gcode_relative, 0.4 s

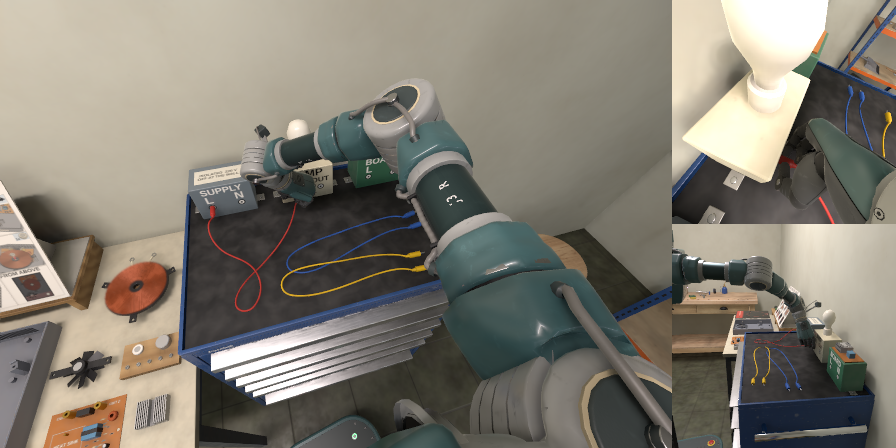R 668 -159 991, 34 14 -93, -13 -97 -20, 0, tips 16 36 106, 18 57 108, 7 45 63, -10 43 56, -22 42 51. Base. Head -25 52. Camera 120 -35 1567, 56 -26 -78, -42 -91 0

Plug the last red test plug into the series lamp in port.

G91 G1 X3.2 Y-0.4 Z1.0
M100 (thumb) -0.2 0.9 -2.2
M100 (index) -0.2 0.6 1.4
M100 (base) -0.4 -0.1 0.0
